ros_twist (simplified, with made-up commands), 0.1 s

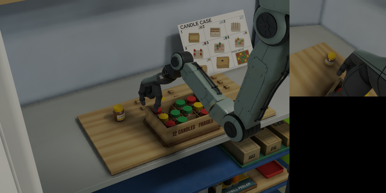R 619 -4 954, -2 22 -98, 100 0 -2, 32, tips 19 21 148, 20 91 149, 8 53 88, -13 48 79. Base. Camera -394 895 1860, 64 -55 -54, -68 -74 -5

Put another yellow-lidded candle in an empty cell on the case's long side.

twist: {linear: {x: 0.204, y: 0.078, z: -0.013}, angular: {x: 0.02, y: 0.01, z: -0.75}}
gripper: {position: 0.032}
thumb: {thumb_x: 0.000, thumb_y: 0.000, thumb_z: 0.000}
index: {index_x: 0.000, index_y: 0.000, index_z: 0.000}
middle: {middle_x: 0.000, middle_y: 0.000, middle_z: 0.000}
ring: {ring_x: 0.000, ring_y: 0.000, ring_z: 0.000}
cmd_vel: {linear: {x: 0.000, y: 0.000}, angular: {z: 0.00}}
